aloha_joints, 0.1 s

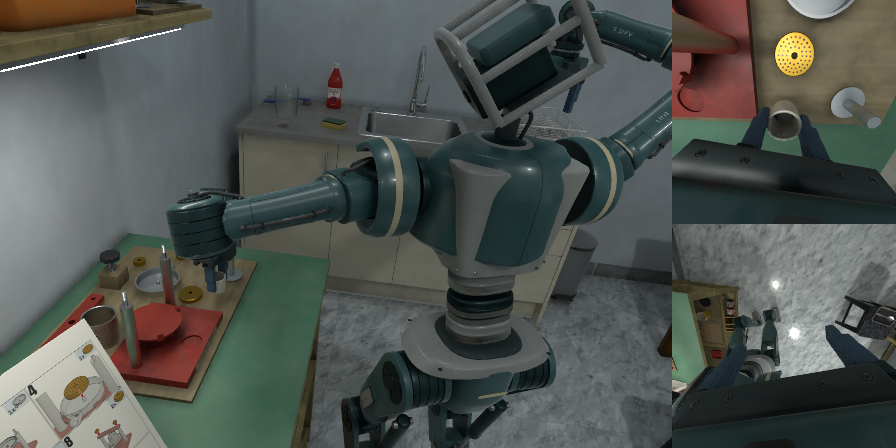R joints 7 134 28 109 -36 101 -147, 292 -297 1291, 0 0 -100, 0 -100 0, 110. L joints 94 109 -116 115 -101 71 -114, 249 510 877, 0 0 -100, 85 -53 0, 40. Torso joints 428. Base. Camera -639 503 1533, 84 -26 -49, -25 -97 8
[1.647, 1.903, -2.025, 2.000, -1.763, 1.235, -1.993, 0.37, 0.119, 2.339, 0.480, 1.895, -0.630, 1.765, -2.565, 1.00, 0.428, 0.000, 0.000, 0.000]

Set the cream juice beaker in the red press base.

[1.649, 2.057, -1.895, 2.063, -1.728, 1.364, -1.980, 0.33, 0.120, 2.338, 0.480, 1.897, -0.631, 1.763, -2.564, 1.00, 0.428, 0.000, 0.000, 0.000]
